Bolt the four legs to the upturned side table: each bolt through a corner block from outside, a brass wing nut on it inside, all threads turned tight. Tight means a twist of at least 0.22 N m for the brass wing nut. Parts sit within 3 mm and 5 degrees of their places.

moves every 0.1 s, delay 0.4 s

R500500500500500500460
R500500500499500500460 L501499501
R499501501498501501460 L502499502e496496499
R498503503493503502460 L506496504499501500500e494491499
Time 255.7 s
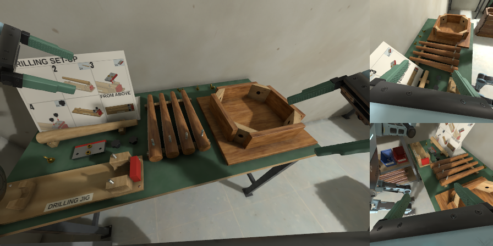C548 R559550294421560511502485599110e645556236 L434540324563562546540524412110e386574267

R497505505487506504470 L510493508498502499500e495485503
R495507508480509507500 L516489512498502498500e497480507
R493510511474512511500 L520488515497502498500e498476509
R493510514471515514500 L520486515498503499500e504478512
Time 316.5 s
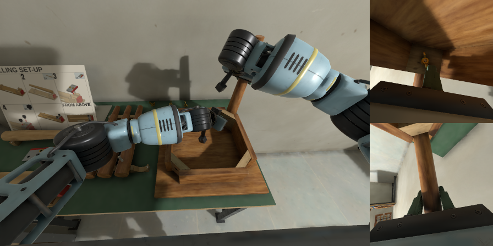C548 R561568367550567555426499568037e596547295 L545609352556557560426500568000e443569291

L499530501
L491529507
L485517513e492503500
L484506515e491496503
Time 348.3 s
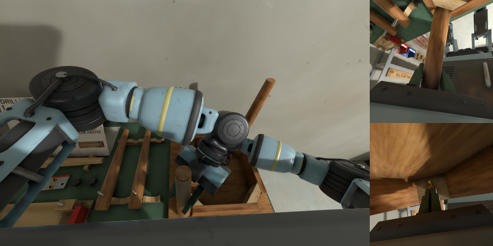C548 R514636285445558440574500432003e608590277 L496592264448565445573500432036e449540299

R496500496
R496500496
R497500497
R498500498
R498500498
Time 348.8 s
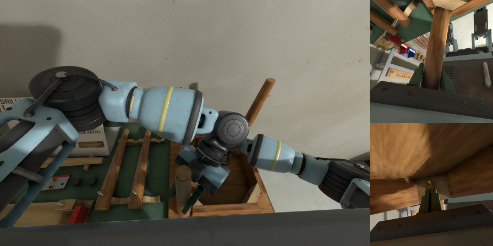C548 R513636284445558440574500432003e608591277 L496592264448565445573500432036e449540299

R497500497
hold
R498500498
R498500498498499500500
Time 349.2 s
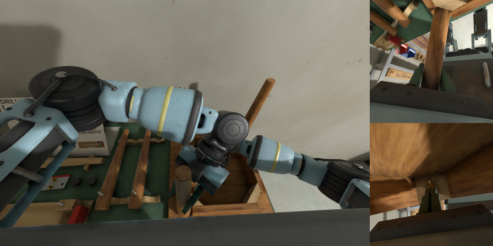C548 R512636283445558440573500432003e607591276 L496593264449566445573500432037e448540299

R498500498494499499500
R497500499492501497500
R497500499494503493500
R497501499495502489500
R497501499495499487500
R498501499493496487500
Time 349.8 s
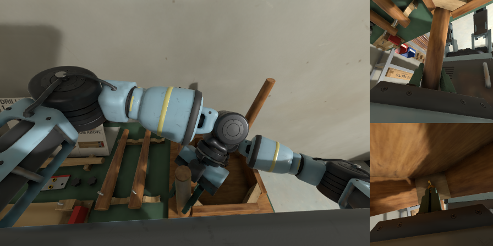C548 R512636283446556437574495432003e606591277 L496593264449566445573500432037e449540299

R498501499490494490500
R498501499488496492500
R498501500489501491500
R498501500492504492500
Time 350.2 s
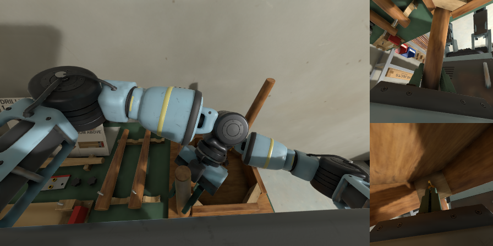C548 R512636283455559433571478433003e601590282 L496593264449566445573500432037e448540299

hold
hold
R501500502
R502500503
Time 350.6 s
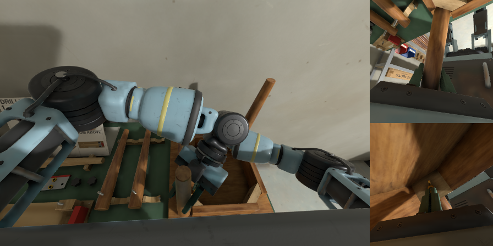C548 R512636283464553423568458439003e595590285 L496593264449566445573500432037e449540299

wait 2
R501501502499500500514
R501500502
R502498504500500500500
R503496506501500501500
R507493505506500507500
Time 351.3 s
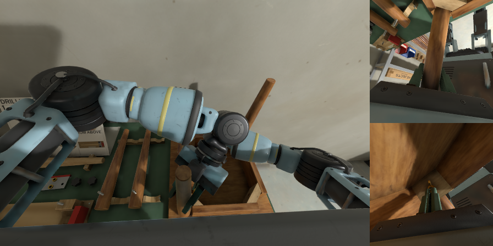C548 R512636284464552423566456439003e594590285 L496593264449566445573500432037e449540299

R510491502512500513483
R511491495518500521500
R510492490521500524500
R505497490515500516500
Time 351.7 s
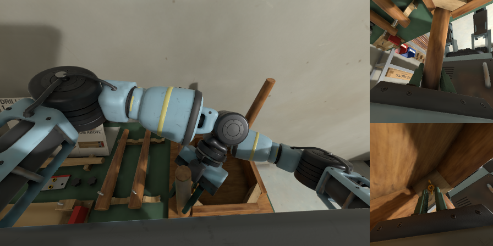C548 R513635285463553423567458439017e597590285 L496593264449566445573500432037e449540299

R497503492
R493507494500500501500
R493506495
R493501501
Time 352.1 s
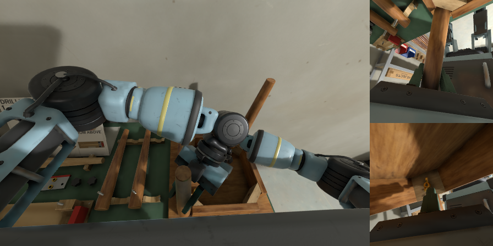C548 R517631283446558439574497433000e611589275 L496593264449566445573500432037e448540299

R490497508
R486499514e486499512
R483505516
R485515514
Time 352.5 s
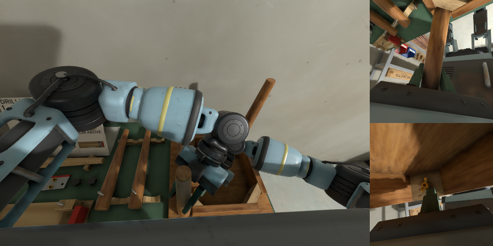C548 R514633280445558439574500433000e610591275 L496593264449566445573500432037e449540299

R491525509
R502529500
R510528493
R514517488
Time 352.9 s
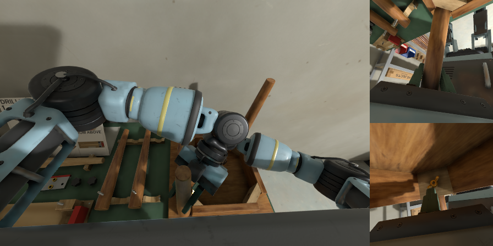C548 R508634286445557439574500433000e602592279 L496593264449566445573500432037e449540299

R515506487
R515499487
R514495487
R510487490e515491496
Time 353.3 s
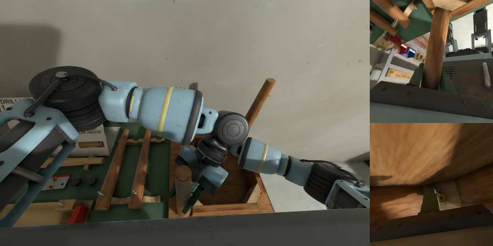C548 R510645285445557439574500433000e603596275 L496593264449566445573500432037e449540299

R506481493e513489500
R500475499
R494474503
R489480509
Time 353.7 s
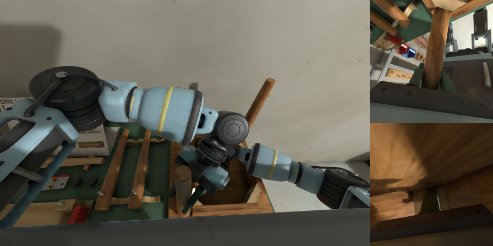C548 R516644279445558440574500433000e610594272 L496593264449566445573500432037e449540299

R487489512
R484497515
R481504518
R485516515
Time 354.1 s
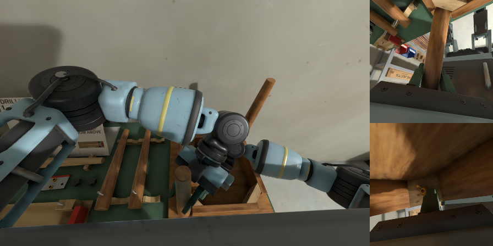C548 R515634279445558440574500433000e610591275 L496593264448566445573500432037e449540299

R492526509
R502530500
R509528493
R514517488e512501490
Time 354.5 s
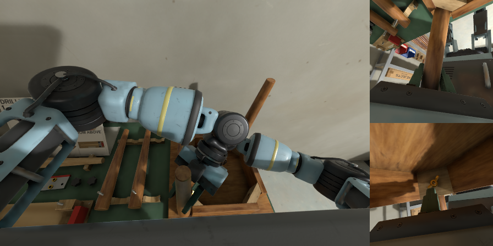C548 R508634285445558439574500433000e602593279 L496593264449566445573500432037e449540299

R515506487
R515499487
R514495487
R510487490
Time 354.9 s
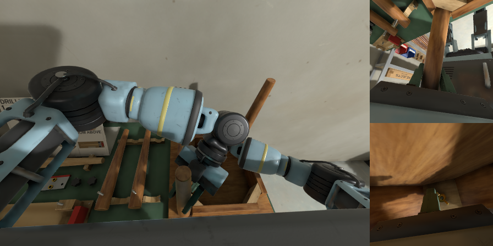C548 R509645284445557439574500433000e603596276 L496593264449566445573500432037e449540299

R506480494
R500475499
R495475502
R495484503
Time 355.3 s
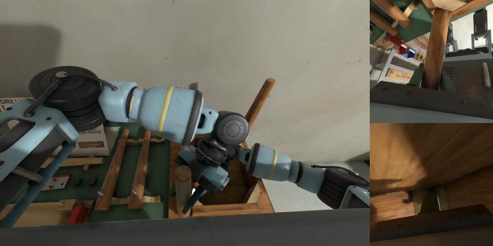C548 R515644279445558440574500433000e609594272 L496593264449566445573500432037e449540299

hold
hold
hold
hold
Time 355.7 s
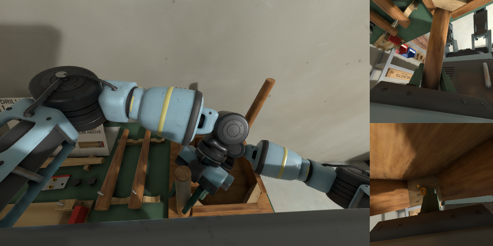C548 R515634278445558440574500433000e611591274 L496593264448566445573501432037e449540299

hold
hold
R500501500
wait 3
R495497506
R489494511
R483497516
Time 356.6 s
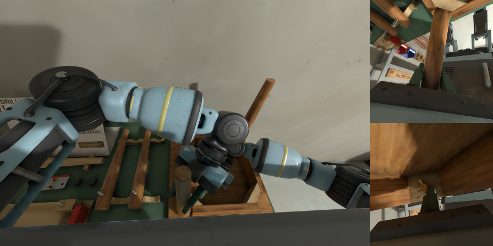C548 R515634279445558440574500433000e611591274 L496593264449566445573501432037e449540299

R480504518
R484516515e481505510
R492526509
R502529500
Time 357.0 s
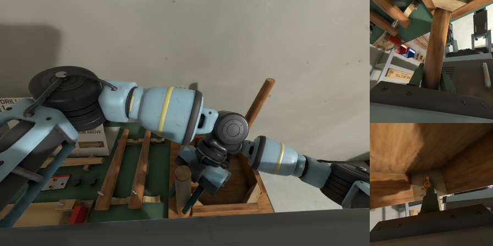C548 R511633282445558439574500433000e606592277 L496593264449566445573500432037e448540299

R509527493
R514517488
R516506486
R515499487
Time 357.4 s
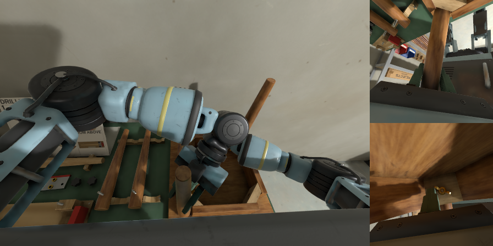C548 R507642286445557439574500433000e600595278 L496593264449566445573500432037e449540299

R513495487
R510487490
R506480494
R500475499
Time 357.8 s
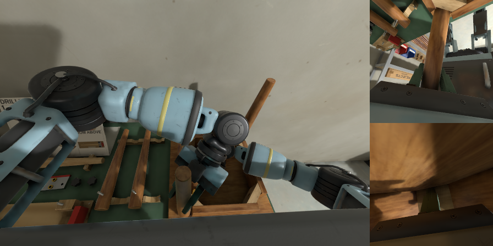C548 R513646280445558440574500433000e606596273 L496593264449566445573500432037e449540299

R494474503e501490508
R490481508e495493511
R487490512e489498512
R484498515
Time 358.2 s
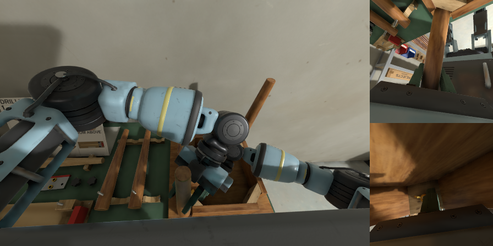C548 R516638278445558440574500433000e611592272 L496593264449566445573500432037e449540299

R481504517
R484516515
R491525509
R502529500
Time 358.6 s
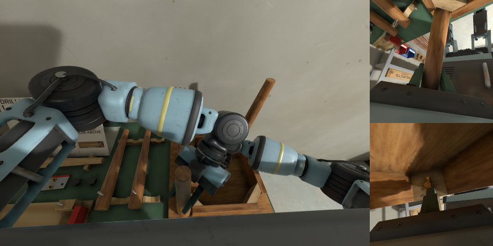C548 R511633282445558439574500433000e607591277 L496593264449566445574500432037e448540299

R510528493
R514517488
R515506486
R515499487
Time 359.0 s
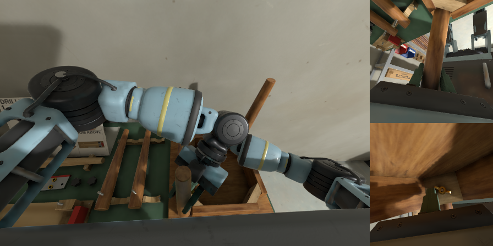C548 R507641286445557439574500433000e600595278 L496593264449566445574500432037e449540299

R514495487
R510487490e515490496
R506481493
R500476499
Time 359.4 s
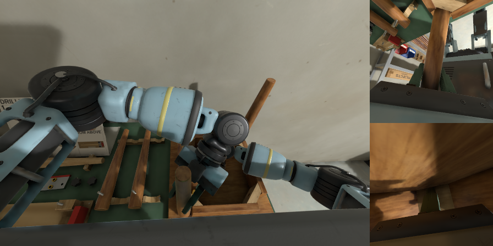C548 R513646280445558440574500433000e606596273 L496593264449566445573500432037e449540299

R494474503
R490480508
R487489512
R483497515
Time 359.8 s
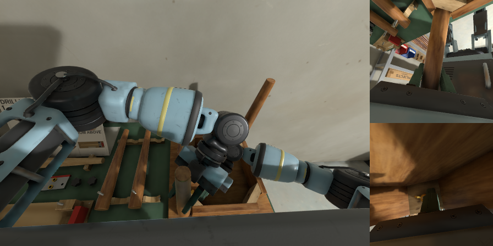C548 R516639277445558440574500433000e611592272 L496593264449566445573500432037e449540299

R481504518
R485516515
R492526509
R501529500
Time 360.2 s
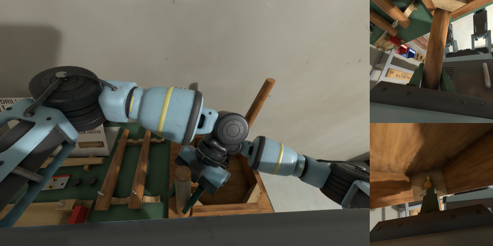C548 R510633282445558439574499433000e606592277 L496593264449566445573500432037e448540299

R509527493e505506492
R514517488
R516506487
R515499487
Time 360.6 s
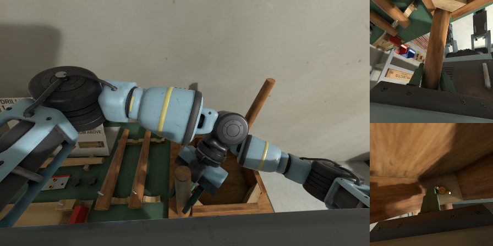C548 R507642286445557439574500433000e600596278 L496593264449566445574500432037e449540299

R513495487
R510487489
R507482492
R504487496
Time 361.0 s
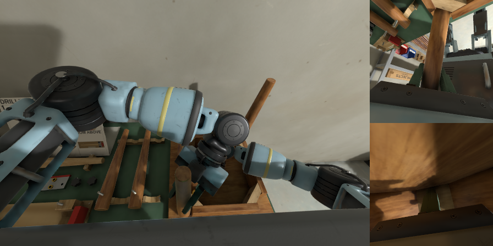C548 R513646280445558440574500432000e606595273 L496593264449566445573500432037e449540299

hold
hold
hold
R496488503
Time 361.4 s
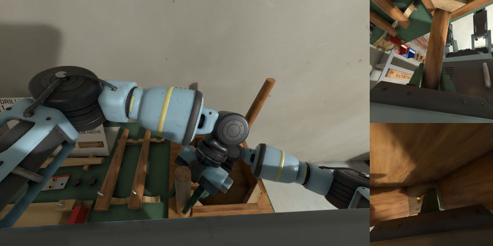C548 R516640277445558440574500433000e611593272 L496593264449566445573500432037e449540299

R494478505
R498482506
R504493506
R507497506
R506498507501500502525
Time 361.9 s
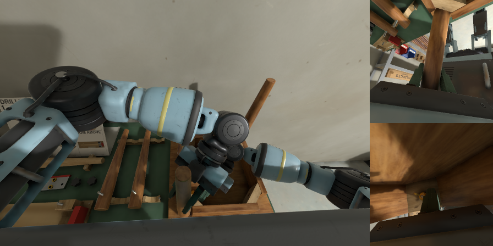C548 R515637277445558440574500433000e611592273 L496593264449566445573500432037e448540299

R502500508507500508500
R497501507513500514500e511500489
R495501507516500516500
R495502506514500515500
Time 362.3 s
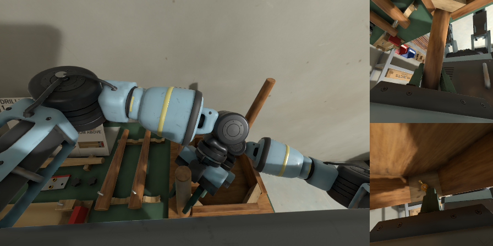C548 R517633280445558440574500433000e612590273 L496593264449566445573500432037e449540299

R494505501508500509500
R492506496
R491506495
R493505496500500500475
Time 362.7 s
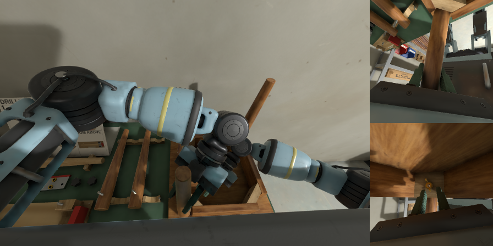C548 R516633283434556450571527436025e616591268 L496593264449566445573500432037e449540299

R496503498
hold
R500500500
R500500501499500500500
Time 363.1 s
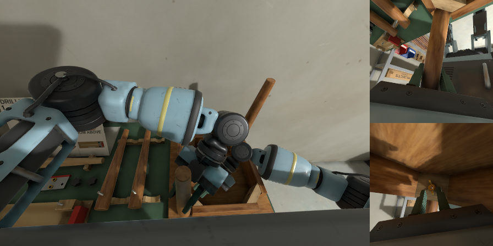C548 R512636282431555453570534437025e614594267 L496593264449566445573500432037e449540299

R499500501495500495500
R499499501491501490500
R499499502489501488500
R498499502489500487500
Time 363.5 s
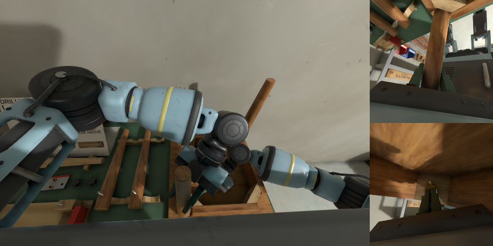C548 R512636281431555453570534437003e614594267 L496593264449566445574500432037e449540299

R498500502489500487500
R498500502489500488500
R498500502493501493500
hold
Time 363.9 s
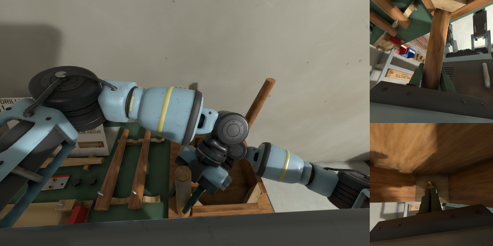C548 R512636281439557445573515433003e610593273 L496593264449566445573500432037e449540299

hold
R498500502494501494500
R498500503490501489500
R498500503493501492500
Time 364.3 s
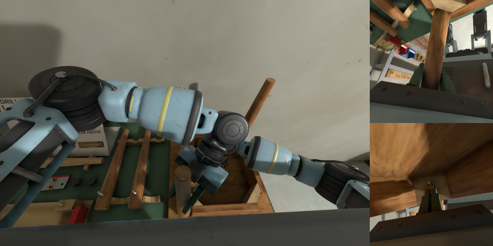C548 R512636281447558438574497433003e606592276 L496593264449566445573500432037e448540299

hold
hold
R498500503500501499516 L499501500
R498499504 L499497500500500500527
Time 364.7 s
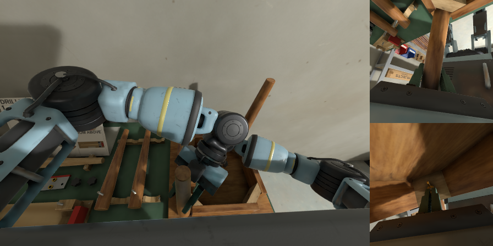C548 R512636281452557433574484434004e603592279 L496593264449566445573500432037e448540299

R499499505 L499496500
R501499502 L500496500
R502498501e501496502
R503497503e502495503 L501499501
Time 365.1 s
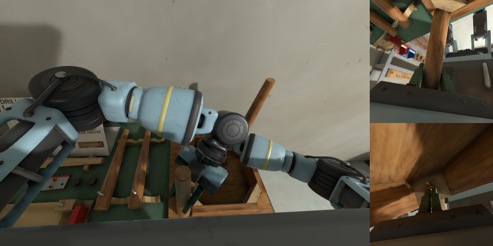C548 R511636282452557433573483434012e602592279 L496593264449566445573500432037e448540299

R504495506 L503497503
R504493509501499500500 L505494505
R503488517506497498500 L506492507
R502486527512494496508 L507491507e507488498
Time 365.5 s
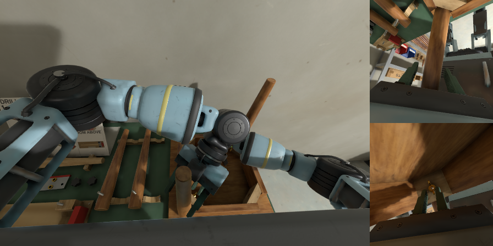C548 R512635283452557433573483433020e603591280 L496591264449566445573500432064e448539299

R499485539520490493500 L505493506e506487498
R497486548527487491500 L503496504e503494499
R496487556531486489500 Le501497499
R497488562532485489500
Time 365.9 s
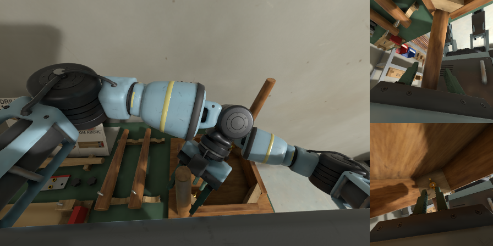C548 R513631289456562436574486435020e601586284 L499588266449566445573501432064e451537298

R499489568533484489500
R501494569532484490500e476473517
R502499570531484491500e479477513
R503506569529483491500
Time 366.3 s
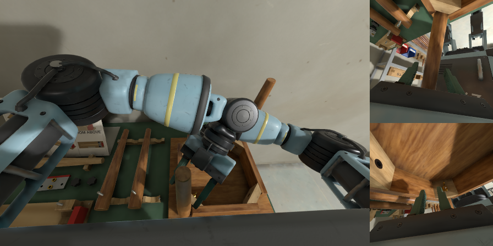C548 R512625311477589460585499447028e590573296 L500587268449566445573501432064e452535298

R503517565527483492500
R503527560525484494500
R504533550522486495500
R504533538518488496500
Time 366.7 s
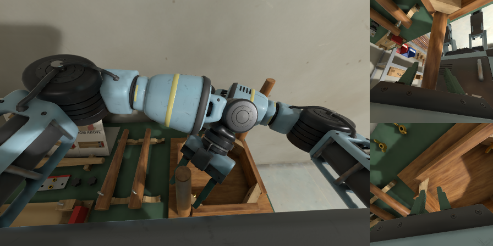C548 R513623341496600502596505471028e580563302 L500587268449566445573501432064e452535298

R502526523512492498500
R501516511506496500500
R500509504503498500500
R501506502
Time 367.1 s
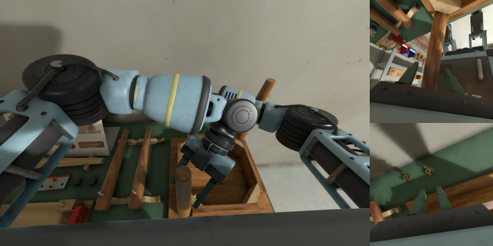C548 R514633366501594535600501495028e574568302 L500587268449566445573501432064e452535298

hold
R500502500
R500501500500499500500
hold
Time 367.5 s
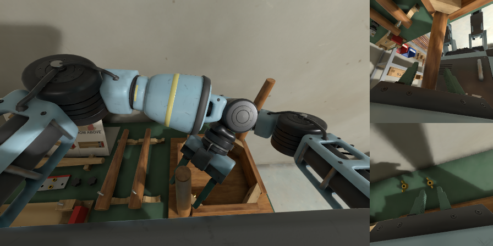C548 R514639371500590544600500501028e573570301 L500587268449566445573501432064e452535298

hold
hold
hold
hold
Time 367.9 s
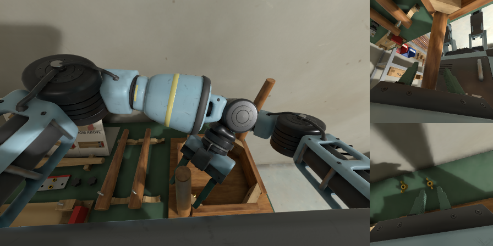C548 R515640371500590544600500502028e573570301 L500587268449566445573501432064e452535298

R500500499
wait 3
R500504502
R499508504500499500500
R499513506500497500500
R500516508501496500500
